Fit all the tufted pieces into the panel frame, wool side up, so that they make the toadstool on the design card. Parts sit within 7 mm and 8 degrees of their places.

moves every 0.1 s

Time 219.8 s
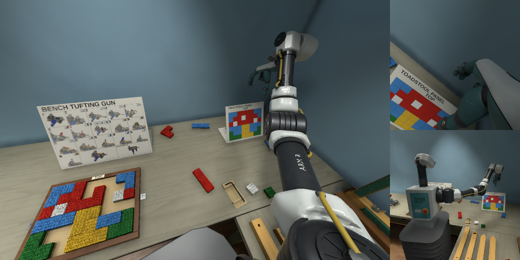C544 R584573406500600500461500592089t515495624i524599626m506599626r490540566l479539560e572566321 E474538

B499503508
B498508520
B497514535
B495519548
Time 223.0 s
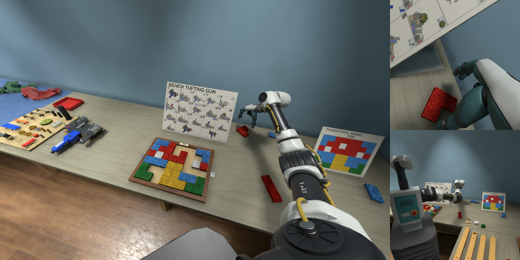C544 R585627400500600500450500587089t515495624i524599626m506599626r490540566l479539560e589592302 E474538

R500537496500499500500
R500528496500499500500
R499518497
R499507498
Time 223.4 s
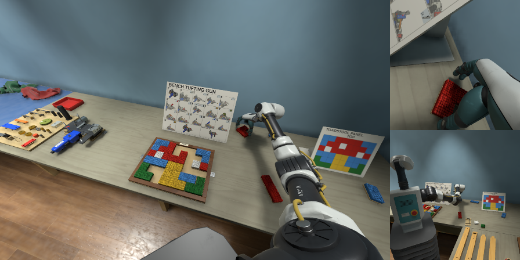C544 R585640399500600500449500586089t515495624i524599626m506599626r490540566l479539560e588596300 E474538

hold
hold
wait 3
R500497499
hold
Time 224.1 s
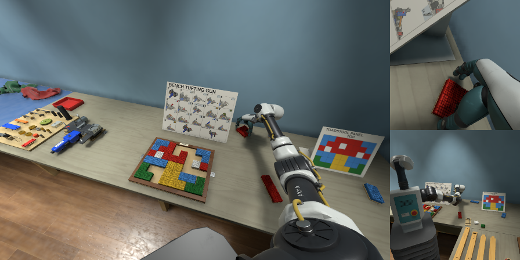C544 R585641400500600500449500586089t515495624i524599626m506599626r490540566l479539560e587596301 E474538

R499498499
hold
hold
R501497500
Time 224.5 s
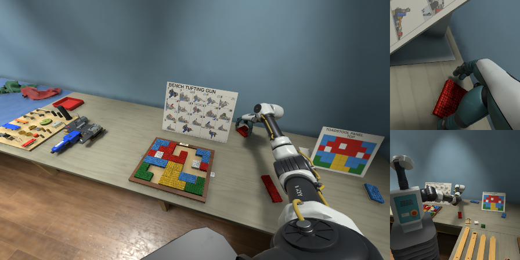C544 R585641400500600500449500586089t515495624i524599626m506599626r490540566l479539560e587596301 E474538

R503498501
R502501501500499500500
R501503500
R501507499
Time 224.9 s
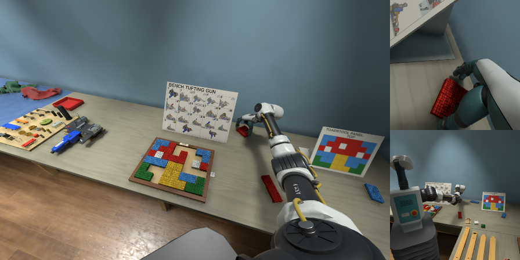C544 R586642401500600500448500586089t515495624i524599626m506599626r490540566l479539560e585596303 E474538

R500510499t500506500i500496500m500496500
R499509498
R499504498t500505500i500496500m500496500
Rt500505500i500496500m500495500
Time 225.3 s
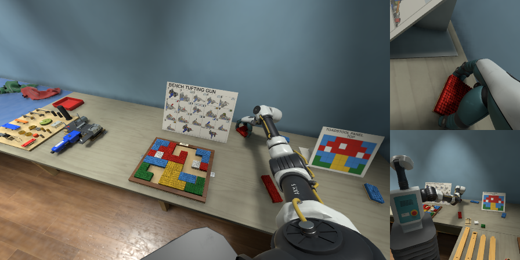C544 R586646401500600499448500586079t515501624i524594626m506595626r490540566l479539560e584597303 E474538

Rt500506500i500496500m500495500
Rt500501500i500501500m500495500
Rt500505501i500499500m500499500l500500499
Rt500512501i499495501m500496500r500501498l501501498
R499495498t500518500i499492500m500493499r500500497l501500497
R499488498t500517500r500500497l501500497
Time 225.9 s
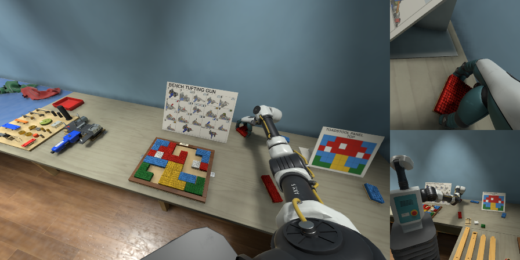C544 R586646401500600500448500586075t515503625i524593626m506593626r490540564l479539558e584597303 E474538

R500479498m500492499r500500497l501500497
R500469498i500492501r500500497
R499461498r500500497l500500498
R500454498r500500497l500500498
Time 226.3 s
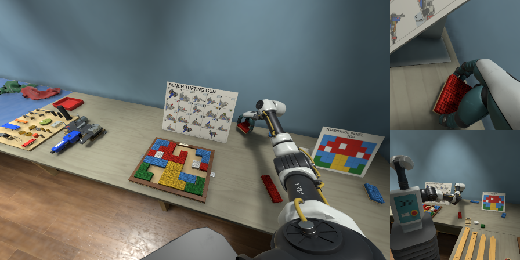C544 R586635401500600500449500586074t515504625i524593625m506593625r490540561l479539555e587594303 E474538

R499451498
R499450498r500501498l500501498
R499452498
R500462498
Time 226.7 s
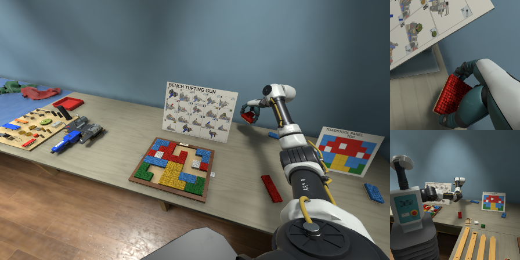C544 R586615401500600500449500586074t515504625i524593626m506593625r491541558l479540552e589587305 E474538

R500475498r499501498l500501499
R500487499
hold
R499498498t501516500r500502499l500501499
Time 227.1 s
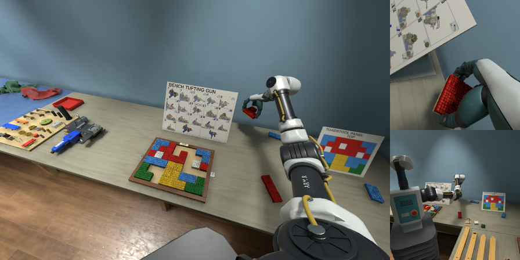C544 R586608401500600500449500586074t515504625i524593626m506593625r490541556l478541551e588585307 E474538

hold
B499500500
B494505500
B483515500
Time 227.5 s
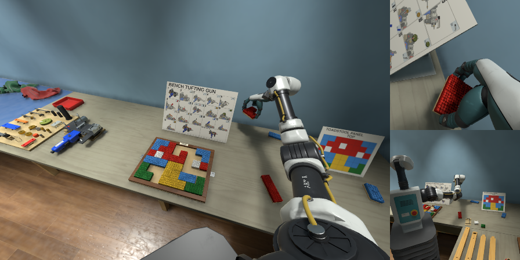C544 R586609400500600499449501586074t515504625i524593626m506593625r490543556l478542551e588585305 E474538

B471524500
B463531500
B459535500
B459535499
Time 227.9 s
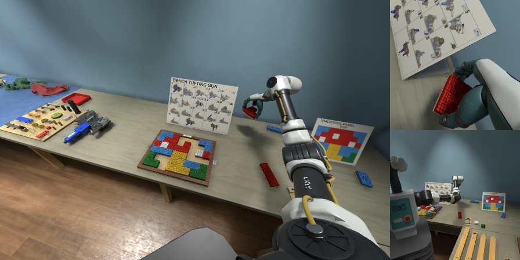C544 R586608400500600500448500586074t515504625i524593626m506593625r490543556l478542551e589585302 E474538

B464531499
B472523500
R500501503 B483514500
B496507500
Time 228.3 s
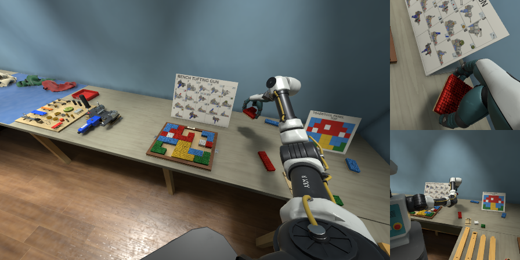C544 R587608402500600500449500586074t515504625i524593626m506593625r490543556l478542551e589585309 E474538

B508509500
B518520500
B525531499
B527534499
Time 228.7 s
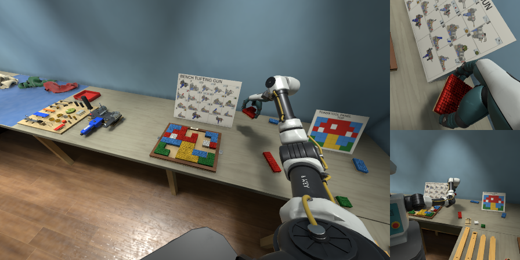C544 R585609401499600499449500586074t515504625i524593626m506593625r490543556l478542551e586585306 E474538

B523529499
B513517500
hold
hold
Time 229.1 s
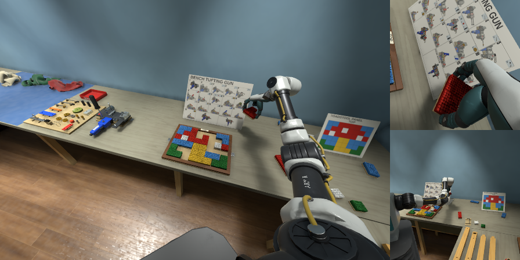C544 R588608400500600499448501586074t515504625i524593626m506593625r490543556l478542551e592585306 E474538

hold
hold
hold
hold
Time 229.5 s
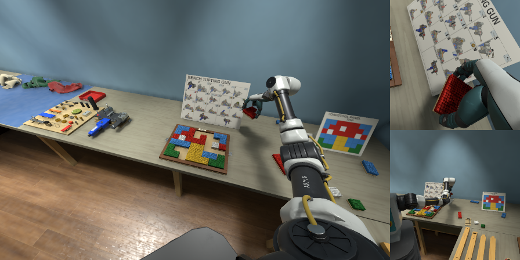C544 R586608401500600500449500586074t515504625i524593626m506593625r490543556l478542551e588585307 E474538

hold
hold
hold
hold
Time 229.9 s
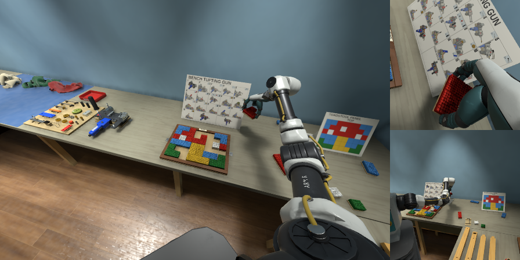C544 R586608401500600500449500586074t515504625i524593626m506593625r490543556l478542551e588585307 E474538

R493500496500502500500
R485503492500505500500
R476508488500510500500
R468511484500513500500
